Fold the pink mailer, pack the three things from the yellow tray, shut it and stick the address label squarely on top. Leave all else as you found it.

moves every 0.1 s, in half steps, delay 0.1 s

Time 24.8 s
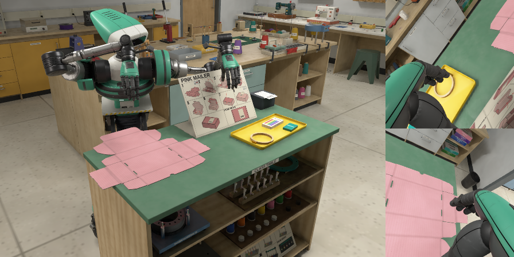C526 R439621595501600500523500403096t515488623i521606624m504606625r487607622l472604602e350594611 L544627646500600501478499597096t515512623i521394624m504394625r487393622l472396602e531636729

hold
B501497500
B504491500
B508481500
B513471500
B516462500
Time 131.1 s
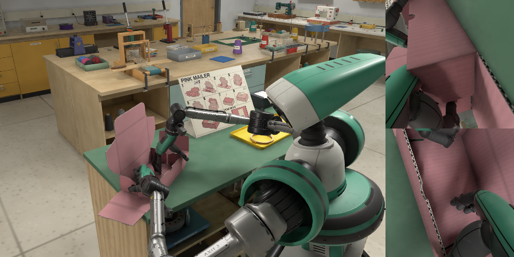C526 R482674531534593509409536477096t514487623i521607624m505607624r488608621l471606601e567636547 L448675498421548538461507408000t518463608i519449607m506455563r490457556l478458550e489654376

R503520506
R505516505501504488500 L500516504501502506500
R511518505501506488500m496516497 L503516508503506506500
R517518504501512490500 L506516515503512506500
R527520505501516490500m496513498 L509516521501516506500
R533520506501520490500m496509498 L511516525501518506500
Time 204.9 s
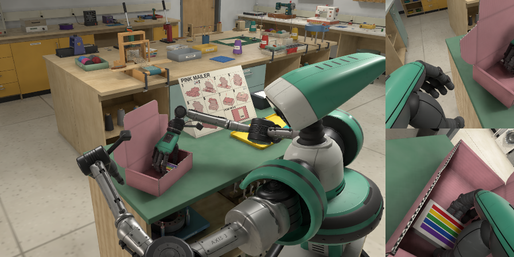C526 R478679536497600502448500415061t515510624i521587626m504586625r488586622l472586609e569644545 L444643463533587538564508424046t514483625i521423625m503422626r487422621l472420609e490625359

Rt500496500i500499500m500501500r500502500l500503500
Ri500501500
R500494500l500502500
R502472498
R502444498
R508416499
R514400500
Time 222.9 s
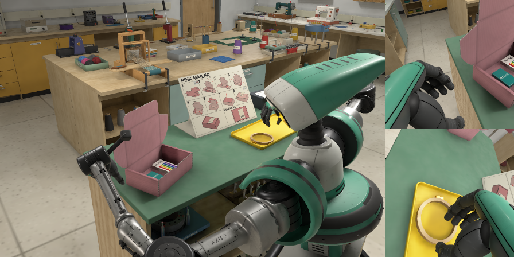C526 R597662607499600502405500467037t515521624i521573625m504573625r487573622l473575609e661608546 L444643464533587538564508424046t514483625i521423625m503422626r487422621l472420609e490625359

R500498498
R500504500t500498500i500502500m500502500r500503500l500502500
R500532500
R498560498
R498566496
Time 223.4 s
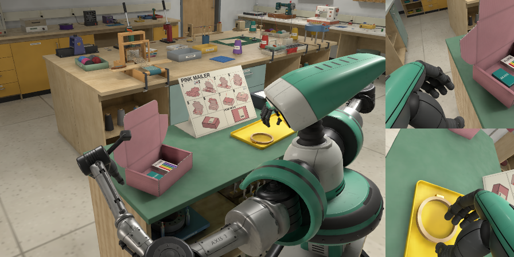C526 R596666607500600503405501467040t515520624i521574625m504574625r487575622l473577609e660609546 L444643463533587538564508424046t514483625i521423625m503422626r487422621l472420609e490625359

R500554498
R502542500
R502532500r500499500
R500520498
R498508500
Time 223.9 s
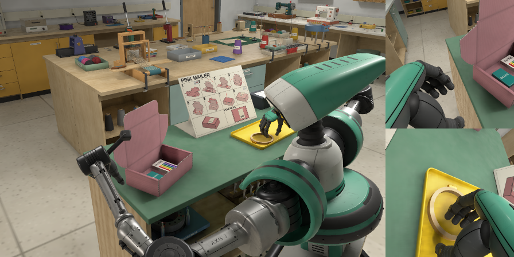C526 R596678607500600503405501467040t515519624i521575625m504575625r487575622l473577609e660611547 L444643463533587538564508424046t514483625i521423625m503422626r487422621l472420609e490625359

R500502500
hold
Rt500503500i500497500m500497500r500497500l500498500
Ri500499500m500499500r500496500l500496500
Rt500508499i500496500m500498500
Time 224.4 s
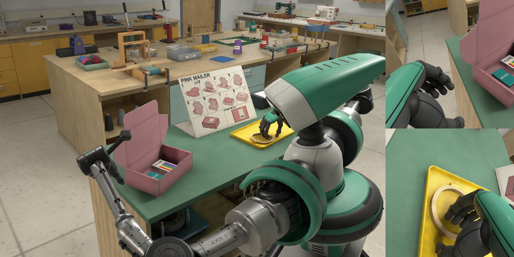C526 R596679607500600503405501467037t515521624i521573625m504573625r487573622l472575609e660611548 L444643463533587538564508424046t514483625i521423625m503422626r487422621l472420609e490625359

Rt500501500i500499500
Rt500506499i500496500m500498500
Rt500498500i500499500
Rt500503500i500498500r500496500l500495500
Rt500500501i500498500m500498500r500497500l500498500
Rt500503500i500496500m500495500r500496500l500496500
Rt500499500i500499500m500500501
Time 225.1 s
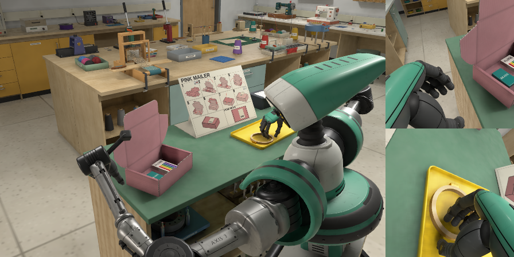C526 R596679607500600503405501467028t515526624i521569625m504570625r487568622l472570609e660611548 L444643463533587538564508424046t514483625i521423625m503422626r487422621l472420609e490625359

Rt500506499i500496500m500499500r500499500
Rt500501500i500499500m500498500
Rt500504499i500498499
Rt500498501i500501500
Rt500501500i500497500m500498500r500497500l500497500
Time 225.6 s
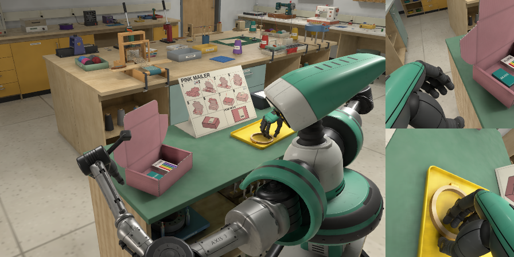C526 R596679607500600503405501467021t516529624i521565625m504566625r487567622l472569609e660611548 L444643463533587538564508424046t514483625i521423625m503422626r487422621l472420609e490625359

Rt499502501m500495500r500496500l500496500
Rt500501500i500498500m500498500r500496500l500496500
Rt500505499i500499499m500499499
Rt500502500i500498500m500499500
Rt500504499m500498500
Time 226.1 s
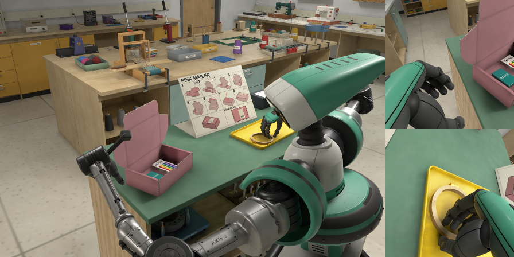C526 R596679607500600503405501467015t515532624i521563625m504563625r487562622l472564609e660611548 L444643463533587538564508424046t514483625i521423625m503422626r487422621l472420609e490625359

Rt501508497i500496499m500497499
Rt500499500i500500501m500499500
Rt500499501i500499500m500498500r500497500l500497500
Rt499494502i500497501m500497501r500495500l500496500
Rt500499500i500498499m499500500l500496500
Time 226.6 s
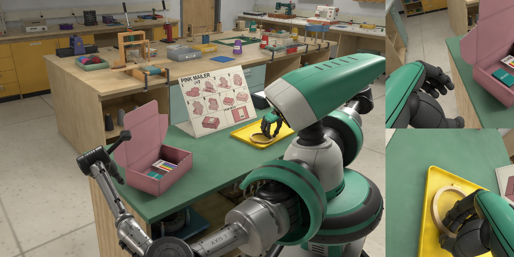C526 R596679607500600503405501467012t515533624i521560625m504560625r487560622l472562609e660611548 L444643463533587538564508424046t514483625i521423625m503422626r487422621l472420609e490625359

Rt500507498i500495499m500499499
Rt500504500i500499500m500498500
Rt500504499i500498500m500498500r500497500l500498500
Rt501508497i499494498m500497499r500495499l500496500
Rt501513496i499492497m500497499r500497499
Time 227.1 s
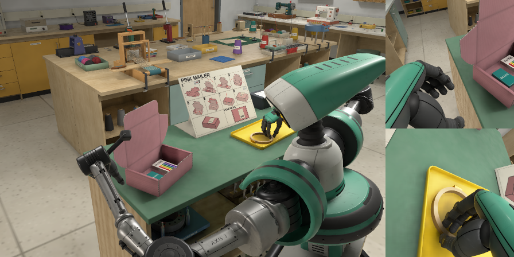C526 R596679607500600503405501467007t515535624i521558625m504557625r487556622l472558609e660611548 L444643463533587538564508424046t514483625i521423625m503422626r487422621l472420609e490625359

Rt501512496r500497499
Rt501512496i500491497m500498499l500498500
Rm500498499
R500492498t500512496r501497499
R500484498
R500470500
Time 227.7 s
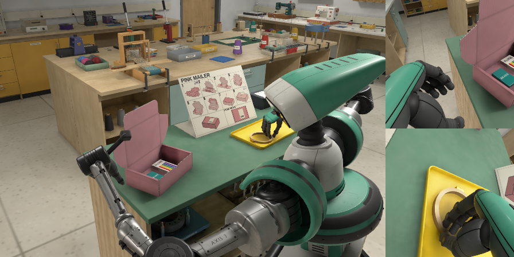C526 R596678607500600503405501467004t516536623i521557625m504554623r487555622l472555609e660611547 L444643463533587538564508424046t514483625i521423625m503422626r487422621l472420609e490625359

R500462500
R500470500
hold
hold
hold
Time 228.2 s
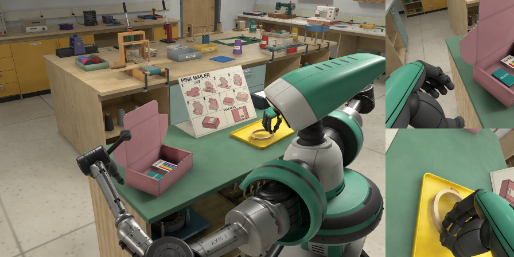C526 R596672606500600503405501467004t515537623i521557625m504554623r488555622l472554609e660610547 L444643463533587538564508424046t514483625i521423625m503422626r487422621l472420609e490625359

R498474500 L499500506502498496500i500501500m501501500r500501500
R491446495i499490497l500499500e502484496 L495498513505494493500t501499500l500501500
R469430477500496500500 L494498517507492493500
R444436456500490500500 L494498515507492493500r500502500l500502500
R425450444500488500500 L494502517507492493500t500499500i500501500m500501500
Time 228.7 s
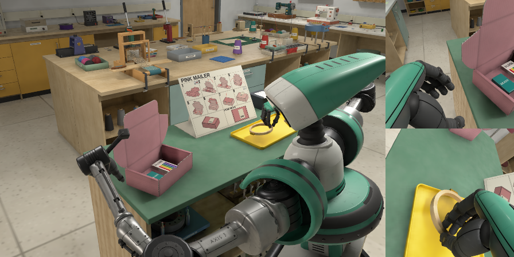C526 R592662604500600503406501466004t515537623i521557626m504554623r488555622l472554609e661607546 L443643466535584542568508427045t515483625i521423625m504423626r487423621l472421609e489626360

R417462441500488500500 L494500519507492493500t500498500i500502500m500502500l500502500
R415476442498486502500 L494498519507492493500t500495499m500502499
R415484444498486502500 L494498519507492491500t500498500i500502500r500501500
R413488446500486502500 L494498519507492491500t500497500i500502500m500502500
R409490446500486500500 L494500519507492493500t500501500i500501500m500499500r500502500l500501500
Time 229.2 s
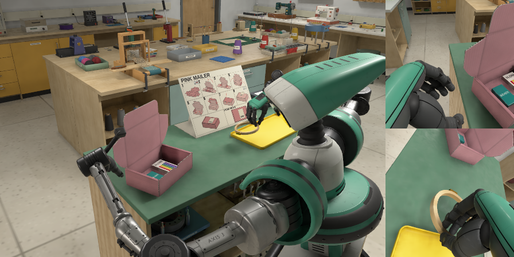C526 R570655588499600503411501454004t515537623i521557626m504554623r488555622l472554609e656613551 L441642471538578550573508433039t515479624i521426625m504426625r487425621l472423609e488627363

R405490447500486500500 L492500517507492493500t500496499i500502499m500501500
R405492447500484500500 L492502519505492493500t500501500i500501500l500502500
R403492449500484502500 L492500519505492491500t500496500i500502500r500501500
R403494447500484502500 L494500519507492491500t500501500i500501500m500502500r500501500
R401494447500486502500 L494500519507492491500t500498500m500501500
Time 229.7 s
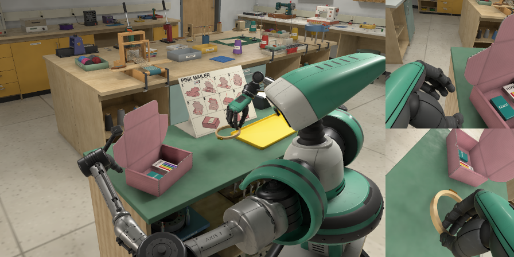C526 R546653575499600503418501443004t515537623i521557626m504554623r488555622l472553609e636634560 L439642477539573557578506438034t515477624i521428625m504427625r487427621l472425609e486628365

R401494447500486500500 L494500519507492493500t500494499i500503500m500502500r500501500l500501500
R401496447500486500500 L492498519507492493500t500499500i500499500m499500500r500501500
R403496447500484500500 L492500519505492493500t500496500i500502500m500501500r500502500l500502500
R403496447500486502500i500489496r500499500 L492500519505492491500t500503500i500499500m500501500r500501500
R403496447500486502500 L492500519507492491500t500502500i500501500m500502500r500501500
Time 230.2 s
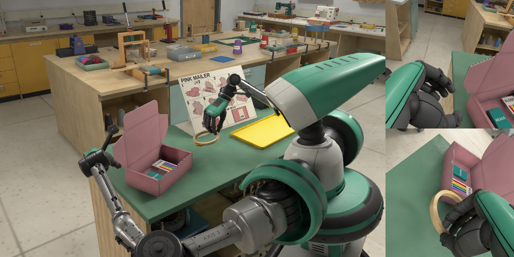C526 R521652561499600502426501433004t515537623i521557626m504554623r488555622l472553609e610641562 L438642482540567563583504444030t515474624i521430625m504428625r487429621l472427609e485629368

R405500445500488502500 L492500519507492491500
R407500445500490502500t501512496r500497499e412492484 L492500521505494493500r500501500l501501500
R407502443500490502500 L490500521505492493500t500497500i500501500
R407504443500490502500 L488500520507492493500t500500501m500501500r500501500l500501500
R406512439500490502500 L486502520507492491500t500499500r500501500l500501500
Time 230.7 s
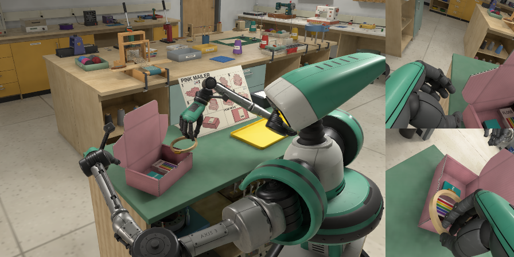C526 R500652548498600502432500426004t515537623i522556626m504554623r487556622l472553609e591640559 L435642487540561568586501449030t515475624i521430625m504430625r487430621l473428609e483630371

R408516440502492502500 L484504518505492491500t500494499i500503500m500502500r500501500l500501500e492498517
R422522451502494502500 L482504520505492491500t500499500i500499500m500499500r500501500l500501500
R439530463500496502500 L482504520505492491500t500495499i500502500m500501500r500501500l500501500
R464552482 L482506520505492491500t500502500i500499500m500500501l500501500
R483572496 L480506520505492493500t500497500i500503500m500502500r500501500l500501500
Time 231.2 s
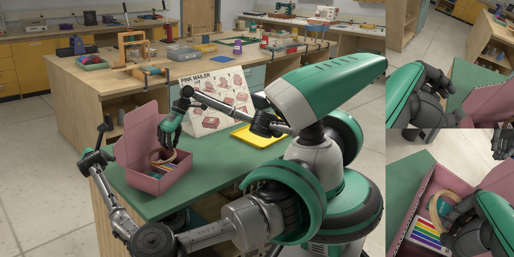C526 R481658536498600502437500422004t515537623i522556626m504554623r487556622l472553609e572638549 L431643492540555574589496455025t515472624i521432625m504431625r487431621l472429609e482631375

R496578504 L478506521505492493500t500502501i500499500m500499500l500501500
R502568502 L476506519505494491500t500497500i500502500m500501500r500501500l500501500
R502548502 L474508519507492491500t500502500m500501500
R502528500 L476508517505492491500t500497500
R500512500 L483504512503494494500t500502500
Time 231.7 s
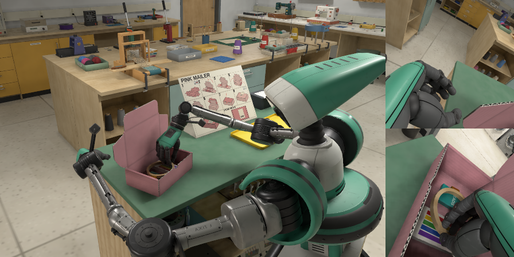C526 R480674536497600502437500422004t516536624i522556626m504554623r487555622l472553609e573646547 L424645498539548579591491461023t515471624i521434625m504432625r488432621l472430609e480633383

L493500505i500499500
hold
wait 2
R500500500500500498500t500507498i499495498r500499500
Rt500501500i500499500r500500501
Rt500499500i500501500m500501500r500501500l500501500
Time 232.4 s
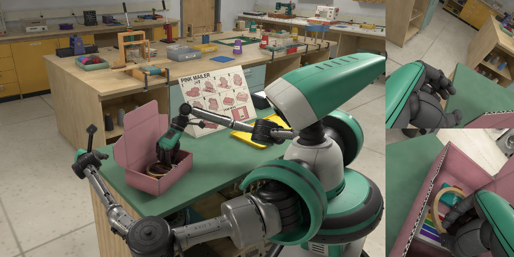C526 R479675536497600502437500422004t516535624i522556626m504554623r487555622l472553609e573646547 L423645498538547580592491461025t515473624i521433625m504433625r488432621l472430609e479634384

R502502500t500499500i500502500m500502500r500502500l500502500
Rt500498499i500502499m500503500r500503500l500503500
Rt500498500i500503500m500504501r500504500l500504500
Rt500496500i500504500m500504500r500505500l500504500
Rt500498500r500503500
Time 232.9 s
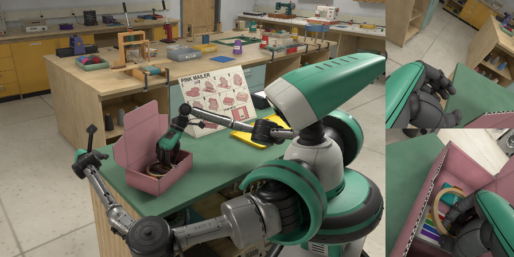C526 R480675536498600502437500422011t516532624i522559625m504557624r488558622l472557609e573646547 L423645498538547580592491461025t515473624i521433625m504433625r488432621l472430609e479634384

Rt500499500i500504500m500503501r500506500l500506500
Ri500502500m500503501r500504500l500507500
Rt500498501i499503500m500505502r500504499l500508500 L504500514t500501500r500499500l500499500
R500500500 L509502539500496500500
R500504500r500501500 L518502546500492500500t500503500i500497500m500497500r500497500l500497500
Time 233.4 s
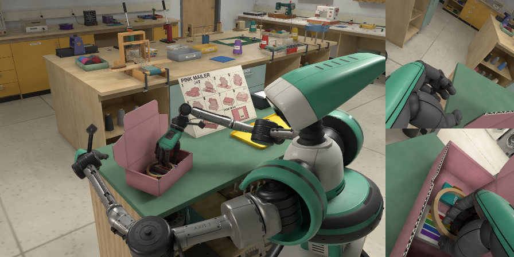C526 R480675536498600502437500422019t515530624i521564625m504563625r487565622l472566609e573646547 L424645500538547580592491462025t515473624i521433625m504433625r488432621l472430609e479634386

R500508500e502498504 L527502525500490500500
R500514500 L534498496500488500500t500505500i500495500m500495500r500496500l500496500e506482465
R502522500 L538500477500486500500t500505500l500497500
R502526500t499501499 L538500477500484500500t500508501i500495500m500495500r500495500l500495500
L535504486500484500500t500508501
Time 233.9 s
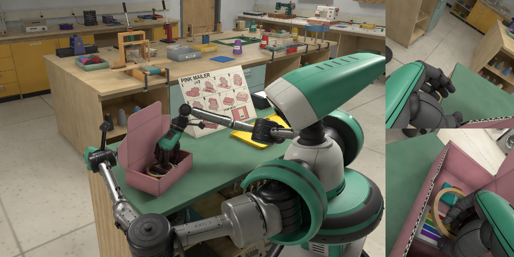C526 R479675536497600502437500422021t515528625i521564625m504564625r487565622l472568609e573646548 L430645503531547583595491470033t515476624i521428625m504428625r487428621l472426609e480631381

L530502496502484500500t500510501i500495500m500495500r500495500l500495500
Rt500502500i501502501 L530502502502486498500t501511500i500496500m500496500r500496500l500496500
Rt500503500 L531500510506488497500t501510500i500496500m500496500r500496500l500496500
Rm500501500 L532494516510492497500t502512499i500496500m500496500r500496500l500496500
Rt500504500i501503501 L531492526516496496500e499510506
